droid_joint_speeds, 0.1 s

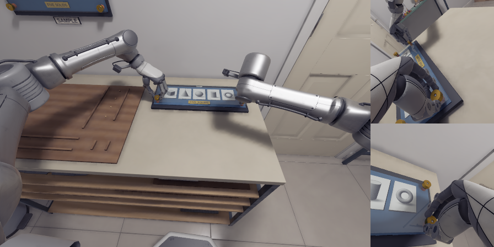R joints 64 47 -66 106 40 -92 95, 712 -181 49, 0 0 -100, 91 -42 0, 14, tips 16 36 133, 26 62 134, 7 70 135, -11 46 60. L joints 69 52 -59 80 114 -72 -58, 696 201 48, 0 -1 -100, 6 100 -1, 15, tips 16 -36 133, 26 -70 136, 6 -64 134, -11 -47 60. Torso joints 590. Base. Camera 137 10 507, 66 7 -75, 11 -99 0

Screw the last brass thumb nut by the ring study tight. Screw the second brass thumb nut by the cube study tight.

[0.00, 0.00, 0.00, 0.00, 0.00, 0.00, 0.00, 1.00, 0.000, 0.000, 0.000, 0.002, 0.008, 0.011, 0.000, 0.000, 0.000, 0.000, 0.000, 0.000, 0.00, 0.00, 0.00, 0.00, 0.00, 0.00, 0.00, 1.00, 0.000, 0.000, 0.000, 0.000, 0.000, 0.000, 0.000, 0.000, 0.000, 0.000, 0.000, 0.000, 0.000, 0.000, 0.000, 0.00]
